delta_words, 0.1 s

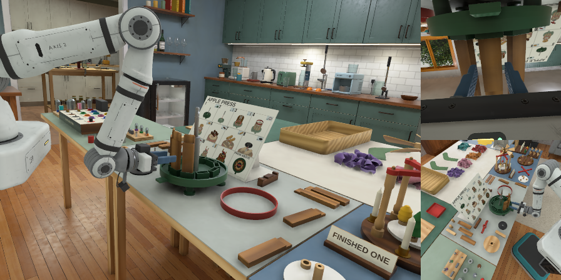R -118 312 895, 75 9 65, -66 0 76, 43. Base. Camera 428, 2 26 96, 100 -7 0

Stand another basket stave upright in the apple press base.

R left 10 up 15 near 33 tipnear 3 ccw 4 tipright 1 open 9
